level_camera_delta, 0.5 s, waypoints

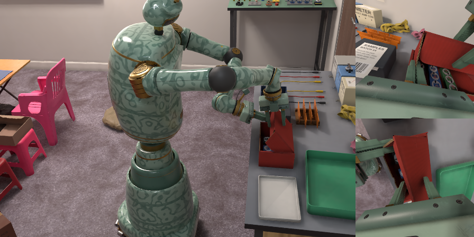R 346 888 1338, 16 98 -7, 97 -17 -18, 46. L 332 928 1435, 93 33 -17, -18 -2 -98, 2. Base. Camera 1030, -3 53 85, 100 6 0

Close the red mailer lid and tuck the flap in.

R501501500499500495499 L500500500499500500513 B500500500
